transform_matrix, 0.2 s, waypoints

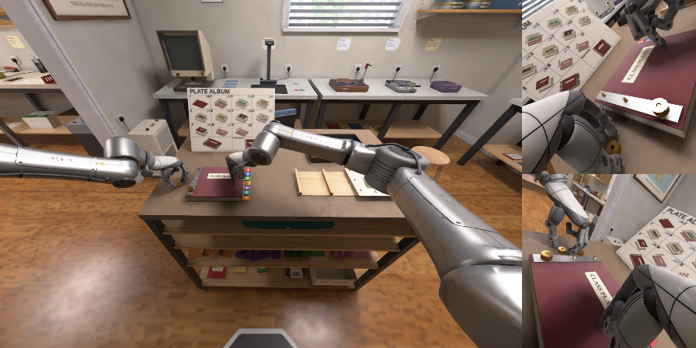R 637 110 41, 0 18 -98, 77 63 11, 0, tips 22 48 87, 20 43 131, 7 47 80, -11 44 72. L 637 334 19, 0 0 -100, -84 54 0, 27, tips 15 -29 134, 26 -72 136, 6 -72 135, -11 -44 71. Base. Head 0 42. Camera 138 2 517, 74 0 -67, 0 -100 0
right matrix: -0.640 0.769 -0.001 0.637 0.756 0.630 0.178 0.110 0.137 0.113 -0.984 0.041; gripper: 0.000; thumb: 0.022 0.048 0.087; index: 0.020 0.043 0.131; middle: 0.007 0.047 0.080; ring: -0.011 0.044 0.072
left matrix: -0.539 -0.842 0.001 0.637 -0.842 0.539 0.000 0.334 -0.001 -0.001 -1.000 0.019; gripper: 0.027; thumb: 0.015 -0.029 0.134; index: 0.026 -0.072 0.136; middle: 0.006 -0.072 0.135; ring: -0.011 -0.044 0.071
base: 0.000 0.000 0.000
head: 0.001 0.732

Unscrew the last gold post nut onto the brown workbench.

right matrix: -0.640 0.768 -0.001 0.637 0.756 0.630 0.176 0.110 0.136 0.112 -0.984 0.035; index: 0.016 0.053 0.135; middle: 0.006 0.047 0.080; ring: -0.011 0.043 0.072
left matrix: -0.596 -0.803 -0.009 0.637 -0.803 0.596 -0.001 0.335 0.006 0.007 -1.000 0.027; gripper: 0.034; thumb: 0.014 -0.025 0.134; index: 0.026 -0.076 0.136; middle: 0.006 -0.076 0.135; ring: -0.011 -0.043 0.071
head: 0.003 0.733
